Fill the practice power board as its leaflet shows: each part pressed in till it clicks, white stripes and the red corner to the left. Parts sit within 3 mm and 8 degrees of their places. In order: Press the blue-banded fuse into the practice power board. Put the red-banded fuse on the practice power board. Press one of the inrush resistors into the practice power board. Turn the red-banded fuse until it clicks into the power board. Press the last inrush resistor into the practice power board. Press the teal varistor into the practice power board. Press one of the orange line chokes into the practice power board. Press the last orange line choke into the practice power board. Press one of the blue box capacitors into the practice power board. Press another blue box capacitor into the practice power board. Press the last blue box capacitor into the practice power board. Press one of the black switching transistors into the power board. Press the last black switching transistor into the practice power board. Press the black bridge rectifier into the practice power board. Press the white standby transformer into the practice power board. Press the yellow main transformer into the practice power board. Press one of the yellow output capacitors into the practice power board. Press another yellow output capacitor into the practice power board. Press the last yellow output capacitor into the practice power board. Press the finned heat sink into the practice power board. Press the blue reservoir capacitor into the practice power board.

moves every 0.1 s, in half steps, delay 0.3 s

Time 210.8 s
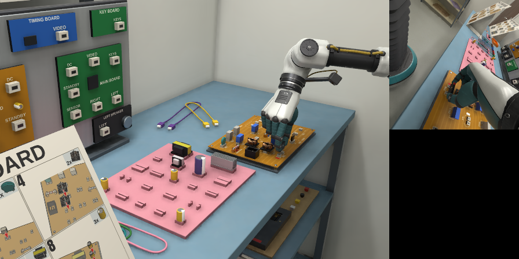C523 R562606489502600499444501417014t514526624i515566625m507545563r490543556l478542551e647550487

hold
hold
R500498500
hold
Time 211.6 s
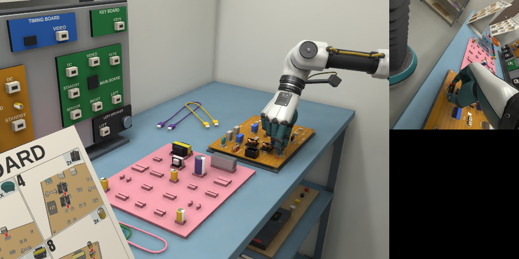C523 R562607489502600499444501417014t514526624i515566625m507545563r490543556l478542551e647551486

R500506497
R500508497
R500508497
hold
R501506498
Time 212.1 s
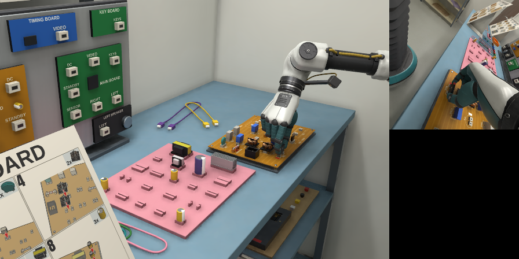C523 R562608489502600500444501417014t514526624i515566625m507545563r490543556l478542551e646551486

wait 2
R500500497
R500496497
R500494497
R500492497t502513497i502489498
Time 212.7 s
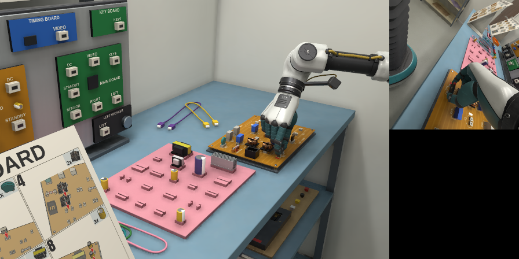C523 R562609489502600500444501417014t514526624i515566625m507545563r490543556l478542551e646552485

hold
hold
hold
Rt501510498i501491498
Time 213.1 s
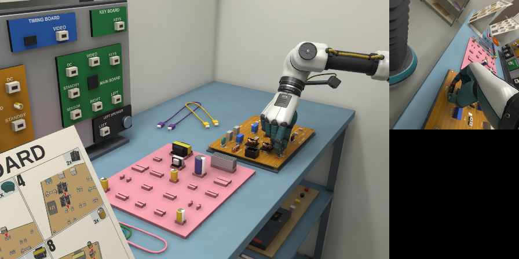C523 R562608489502600499444501417015t514526624i515567626m507545563r490543556l478542551e647551486

Rt500503499i500497499
R500496497t500499500i500501500
Rt500497500i500504500
Rt500496500i500505500
Rt500495500i500506500m500499505r500498504l501498503
Rt501497500i500504500m500499506r500499504l501497504
Ri500502500m499500507r500498507l500498504
Rm499500506r500499505
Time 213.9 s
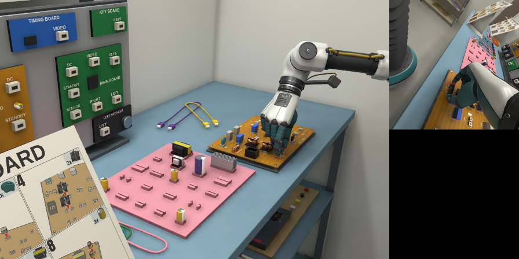C523 R562608489502600499444501417021t514522624i515572625m507545563r490542556l478542551e646551486

R501494498m500500505r500500504l500500502
R501490498m500499504r500500502
R497474497m500500502r500500502
R488460495502500501500m500500501r500500502l500500502
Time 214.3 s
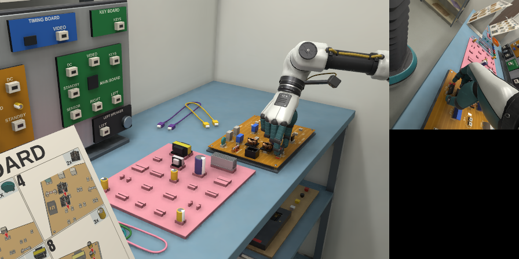C523 R562608489502600499444501417024t515520624i515574626m506544571r490540563l478540555e647551486

R459458486502498504500r500500502
R427466478503498505500
R404478471505500507500l501500502
R394486470506500508500
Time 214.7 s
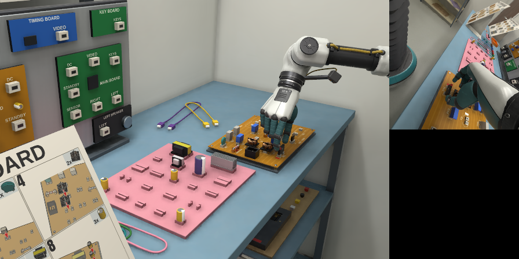C523 R559602488501600500444501417024t515520624i515574626m506543574r490541565l478540558e645550487

R394494470507500511500
R397496470507498511500
R397496470508500509500
R395496469508500509500
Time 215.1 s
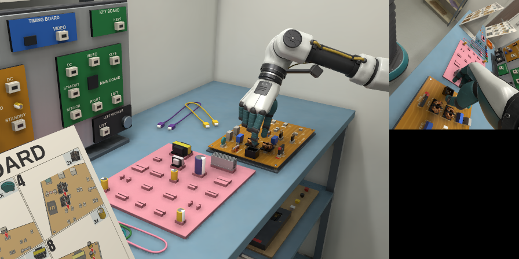C523 R541599484496600503445500417024t515520624i515574626m506543574r490541566l479540559e624561474

R397498470508500509500
R398502471507498511500
R403506472507500511500
R414512474506500508500
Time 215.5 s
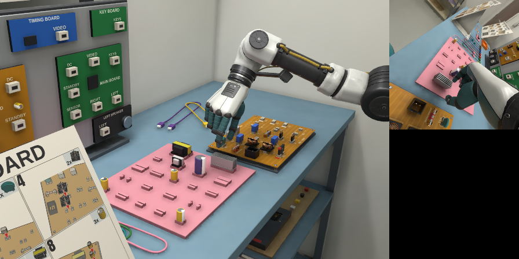C523 R516599478489599507445500416024t515520624i515574626m506543574r490541566l479540559e602561461

R437520481505500507500
R461526488503500505500
R484520497
hold
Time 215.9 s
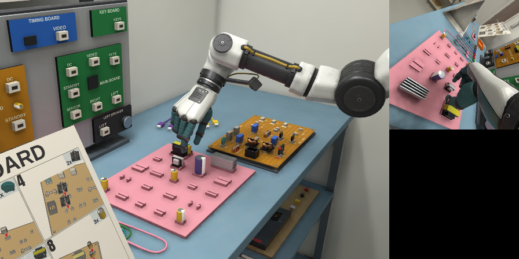C523 R498602473484598510446500416024t515520624i515574626m506543574r490541566l479540559e586554453

hold
hold
hold
R503502500502500501500t500503500i500497500
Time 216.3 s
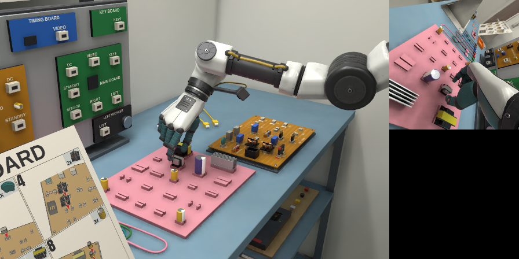C523 R496605473483598511446500416024t515520624i515574626m506543574r490541566l479540559e584552452

R504506501t500507499i500493499m500500499r500500498l500500499
R506510500t500502500i500497500m500500501r500499500l500499500
R503510497t500507499i500493499m500500499r500500499l500500499
R503514497t500499500i500501500m500500501r500500501l500500501
